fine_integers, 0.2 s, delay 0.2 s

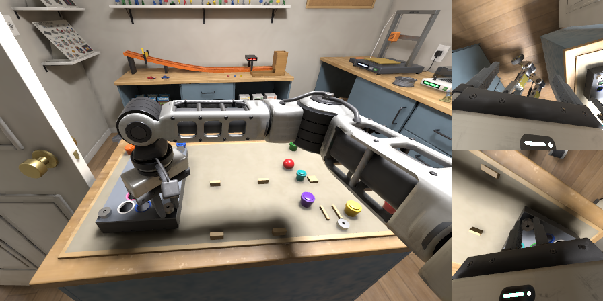R 413 3 72, 0 0 -100, -45 90 0, 24. L 250 360 194, 0 0 -100, 71 -70 0, 110. Base. Camera 122 -29 419, 76 -27 -59, -34 -94 0
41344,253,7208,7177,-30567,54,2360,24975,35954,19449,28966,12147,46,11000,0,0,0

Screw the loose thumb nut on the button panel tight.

41341,268,7201,-7948,-30361,35,1373,24970,35951,19459,28965,12149,45,11000,1,3,1
